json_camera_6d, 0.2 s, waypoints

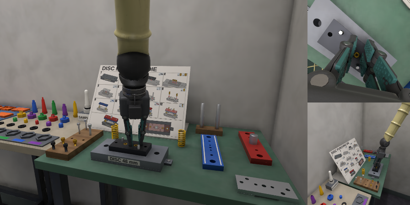R -57 105 588, -2 89 46, 99 -3 11, 18. Base. Camera 1114, 0 -97 -24
{"arm": {"position": [-0.057, 0.105, 0.588], "rotation": [-0.115, -0.460, 0.881, 0.993, -0.031, 0.114], "gripper": 0.018}, "base": [0.000, 0.000, 0.000]}

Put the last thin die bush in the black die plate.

{"arm": {"position": [-0.056, 0.090, 0.584], "rotation": [-0.115, -0.462, 0.879, 0.993, -0.031, 0.114], "gripper": 0.018}, "base": [0.000, 0.000, 0.000]}
